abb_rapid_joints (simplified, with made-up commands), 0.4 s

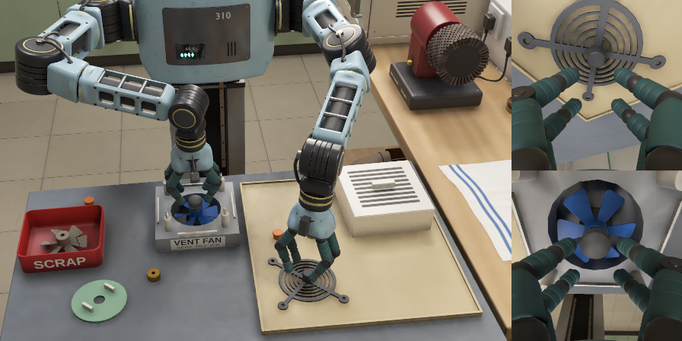R joints 97 28 -101 101 -81 82 -20, 426 -61 72, -8 0 -100, 3 -100 0, 38, tips 19 -27 131, 19 27 131, -19 26 131, -19 -27 131. L joints 97 12 -117 43 -65 67 81, 662 132 65, 16 -12 -98, 57 82 0, 32, tips 19 24 131, 19 -24 131, -19 -24 131, -19 24 131. Torso joints 683. Base. Camera 1542 -82 977, -79 11 -61, 13 99 0
T_ROB_R: MoveAbsJ [97.3,27.7,-101.4,101.5,-80.8,82.5,-19.8], v10, fine, tool0;
T_ROB_R: g_MoveTo 38.1;
T_ROB_R: Set_thumb [18.9,-27.0,131.1];
T_ROB_R: Set_index [18.6,27.3,131.4];
T_ROB_R: Set_middle [-18.6,26.3,130.7];
T_ROB_R: Set_ring [-18.6,-26.9,131.1];
T_ROB_L: MoveAbsJ [97.2,12.3,-116.7,43.1,-64.6,67.0,81.3], v10, fine, tool0;
T_ROB_L: g_MoveTo 32.0;
T_ROB_L: Set_thumb [18.5,24.0,130.8];
T_ROB_L: Set_index [18.6,-24.2,130.7];
T_ROB_L: Set_middle [-18.6,-24.2,130.9];
T_ROB_L: Set_ring [-18.6,24.1,131.0];
Set_torso [683.0];
Set_base [0.0,0.0,0.0];

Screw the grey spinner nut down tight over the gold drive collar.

T_ROB_R: MoveAbsJ [97.0,27.8,-101.1,101.5,-84.4,85.8,-77.7], v40, fine, tool0;
T_ROB_R: g_MoveTo 37.8;
T_ROB_R: Set_index [18.6,26.9,131.4];
T_ROB_R: Set_middle [-18.6,26.2,130.8];
T_ROB_R: Set_ring [-18.6,-27.0,131.0];
T_ROB_L: g_MoveTo 32.2;
T_ROB_L: Set_thumb [18.5,24.3,130.9];
T_ROB_L: Set_index [18.6,-24.6,130.8];
T_ROB_L: Set_middle [-18.6,-24.1,131.3];
T_ROB_L: Set_ring [-18.6,24.2,131.4];
Set_base [-0.2,0.0,0.0];
